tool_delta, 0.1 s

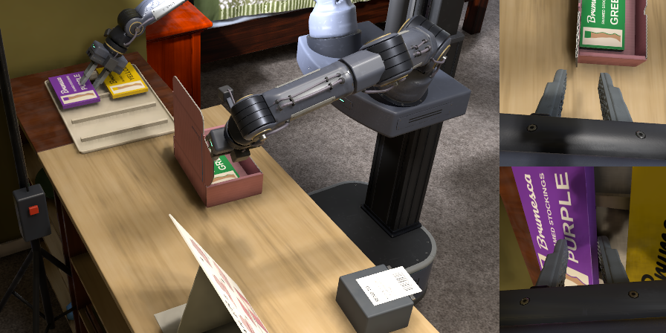R -433 1122 1851, -57 77 -29, 69 64 34, 31. L -16 931 1263, -24 80 55, 91 0 41, 34. Base. Camera 1870, 3 61 79, 100 -4 0

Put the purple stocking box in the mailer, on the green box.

R500498504515501499497
